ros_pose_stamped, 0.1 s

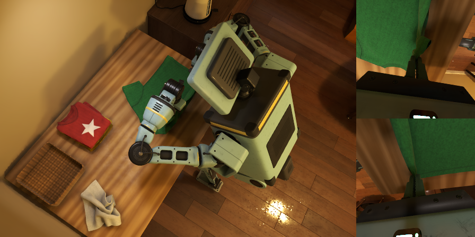R 385 -139 58, -10 -1 -99, 99 3 -10, 3. L 382 145 115, -8 -1 -100, -100 6 8, 4. Base. Camera 152 672 1412, 13 -36 -92, -82 -56 10
right_pose: {position: {x: 0.3846, y: -0.1389, z: 0.0579}, orientation: {x: -0.696, y: -0.716, z: 0.041, w: 0.032}}
right_gripper: {position: 0.0032}
left_pose: {position: {x: 0.3818, y: 0.1446, z: 0.1148}, orientation: {x: 0.687, y: -0.726, z: -0.022, w: 0.031}}
left_gripper: {position: 0.0043}
base: {forward: 0.0000, left: 0.0000, turn_left: 0.000}

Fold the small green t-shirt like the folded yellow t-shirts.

right_pose: {position: {x: 0.3863, y: -0.1389, z: 0.0573}, orientation: {x: -0.696, y: -0.716, z: 0.048, w: 0.039}}
right_gripper: {position: 0.0000}
left_pose: {position: {x: 0.3871, y: 0.1446, z: 0.1132}, orientation: {x: 0.679, y: -0.733, z: -0.027, w: 0.038}}
left_gripper: {position: 0.0062}
base: {forward: 0.0001, left: -0.0001, turn_left: 0.000}
